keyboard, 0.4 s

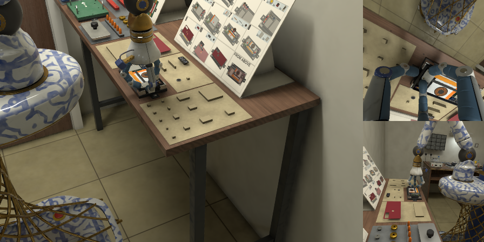R -109 610 979, 1 100 0, -43 0 90, 24, tips 0 -19 132, 18 9 133, -19 10 133. Base. Camera 1436, -1 60 80, 100 2 0

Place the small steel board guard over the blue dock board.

> z10 thumb 0 -7 0 index 11 7 0 middle -10 7 1
